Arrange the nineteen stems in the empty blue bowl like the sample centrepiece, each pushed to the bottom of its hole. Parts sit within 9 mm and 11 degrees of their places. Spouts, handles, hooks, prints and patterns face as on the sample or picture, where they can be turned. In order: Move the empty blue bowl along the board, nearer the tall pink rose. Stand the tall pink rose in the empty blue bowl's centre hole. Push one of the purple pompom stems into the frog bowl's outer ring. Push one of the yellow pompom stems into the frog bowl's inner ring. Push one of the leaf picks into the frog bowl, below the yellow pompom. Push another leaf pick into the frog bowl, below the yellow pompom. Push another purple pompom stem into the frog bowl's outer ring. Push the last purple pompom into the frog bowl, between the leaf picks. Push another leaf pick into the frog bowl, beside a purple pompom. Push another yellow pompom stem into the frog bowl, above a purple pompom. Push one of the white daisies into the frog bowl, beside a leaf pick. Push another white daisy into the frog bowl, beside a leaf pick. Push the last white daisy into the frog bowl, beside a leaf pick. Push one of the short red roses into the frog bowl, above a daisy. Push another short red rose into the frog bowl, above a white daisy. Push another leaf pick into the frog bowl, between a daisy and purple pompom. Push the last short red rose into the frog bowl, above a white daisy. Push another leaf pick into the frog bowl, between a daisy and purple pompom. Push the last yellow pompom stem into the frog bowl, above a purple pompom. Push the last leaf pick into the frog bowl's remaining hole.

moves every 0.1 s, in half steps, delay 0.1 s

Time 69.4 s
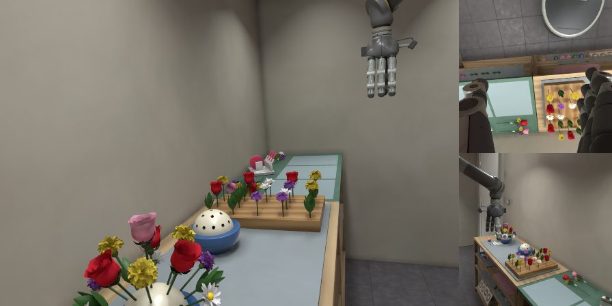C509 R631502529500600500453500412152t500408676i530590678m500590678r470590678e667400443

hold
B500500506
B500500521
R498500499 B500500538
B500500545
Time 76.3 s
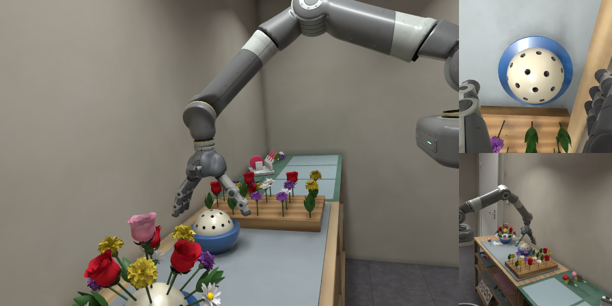C509 R478578471500600500406500535152t500397669i530602672m500601672r470601672e556449467

R500546500
R500540500
R500534500
R500530500
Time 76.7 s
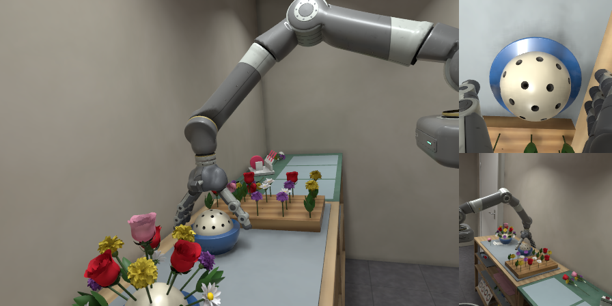C509 R478587471500600500406500535152t500397669i530601672m500601672r470601672e553454468

R500526500
R500514500
hold
hold
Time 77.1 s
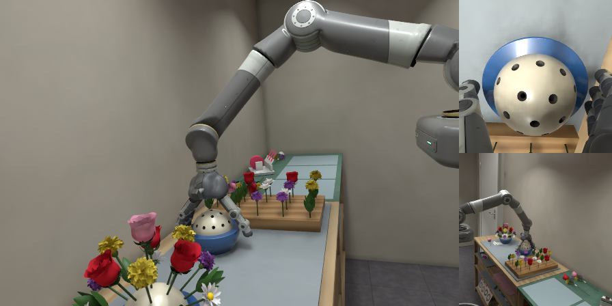C509 R478590471500600500406500535152t500397669i530601672m500601672r470601672e552456468

R500500500t500506503i500494503m500494503r500494503
Rt500513506i500487506m500487506r500487506
Rt500512506i500487506m500487506r500487506
Ri500490504m500490504r500490504
Ri500490502m500490502r500490502
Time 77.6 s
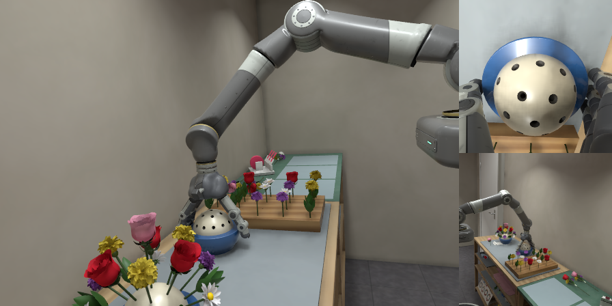C509 R478591471500600500406500535152t500406674i530591677m500591677r470591677e552457468

Rt500492496i500487500m500498500r500487500
Ri500488500r500488500
Rt500503502i500502500m500496502r500502500
Rt500516507i500498502m500490503r500498502
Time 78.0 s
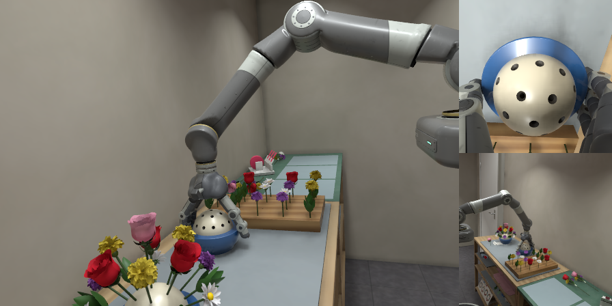C509 R478591472500600500406500535152t500402673i530579678m500588677r470579678e552457468

Rt500526510i500492504m500485504r500492504
Rt500526508i500488503m500483504r500488503
Rt500526509i500485503m500479504r500485503
Rt500526508
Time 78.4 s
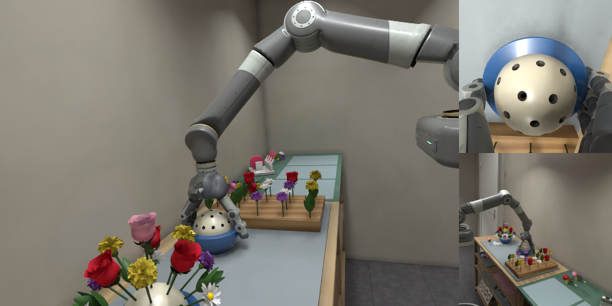C509 R478590471501600500406501535152t500409676i530580679m500586678r470580679e552457468

hold
hold
hold
hold
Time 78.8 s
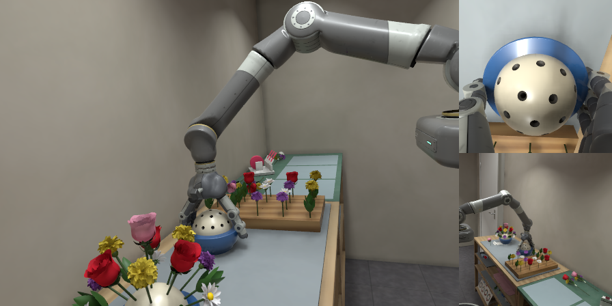C509 R478590472501600500406501535152t500409676i530580679m500586677r470580679e552457468

R505492498
R505484498
R503474499
R503466499t500524508m500479505
R507462494t500527508i500487502m500482504r500487502
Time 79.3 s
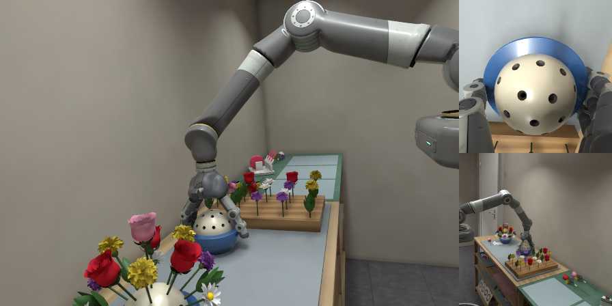C509 R479590471501600500406501535152t500409676i530580679m500585677r470579679e553455468

R516464487
R532456477
R547460468
R560470458500498500500e525452493
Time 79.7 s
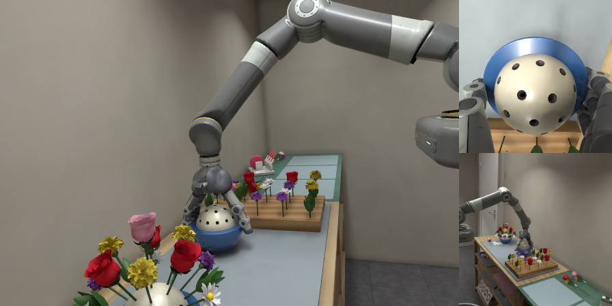C509 R483584468500600500406500535152t500408676i530580679m500585677r470579679e557446466

R567480455500496500500
R567484455
R567484455498498499500
R568486453
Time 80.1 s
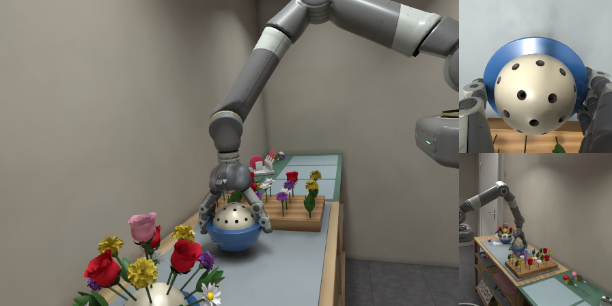C509 R498583458499600500406499533152t500408676i530580679m500585677r470579679e562437463

R567488455500498500500
R567492455501496498500
R563492455
R553496464
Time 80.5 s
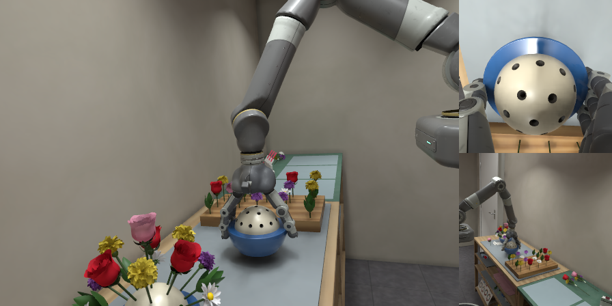C509 R512583448500600500405500531152t500408676i530580679m500585677r470579679e565430456

R542498473
R528500481498498499500
R513502490
R505504498
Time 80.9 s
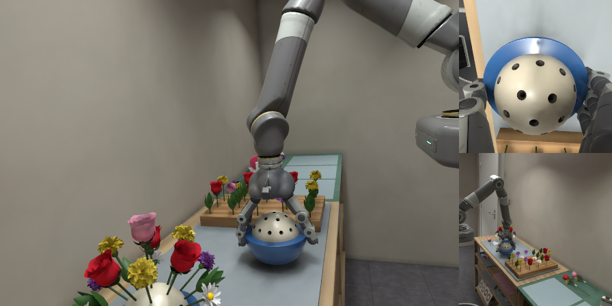C509 R520586442500600500405500531152t500408676i530579679m500585677r470579679e564429453

R502502501
R500502500
R503502499
R503502499
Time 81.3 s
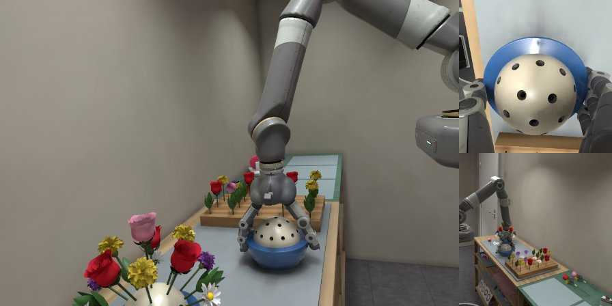C509 R520590442500600500405500531152t500408676i530580679m500585677r470579679e561432453

R502500501
R504502500
hold
hold
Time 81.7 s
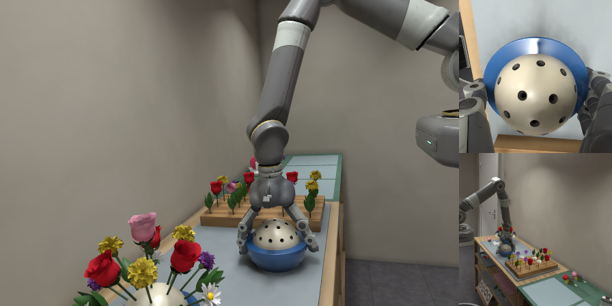C509 R519590442501600499405501530152t500409676i530580678m500586677r470580678e561432454

hold
R502486501500500500500i500485503m500480504r500485503
hold
hold
